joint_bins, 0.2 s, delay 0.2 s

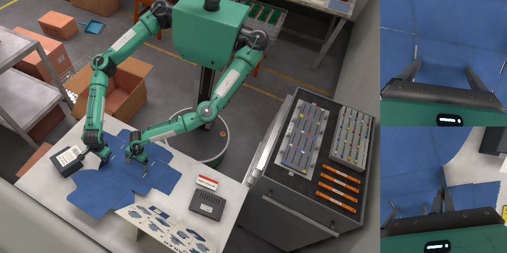R joints 66 26 -82 52 75 -74 31, 737 -266 82, 1 1 -100, -8 -100 -1, 6. L joints 59 -11 -87 40 53 -65 53, 672 -118 16, 22 -1 -98, -8 -100 0, 104. Torso joints 760. Base. Camera 1104 327 1249, -53 -19 -82, -41 91 5

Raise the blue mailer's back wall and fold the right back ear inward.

128 128 128 129 128 128 128 17 128 128 128 128 128 128 128 243 128 128 128 128
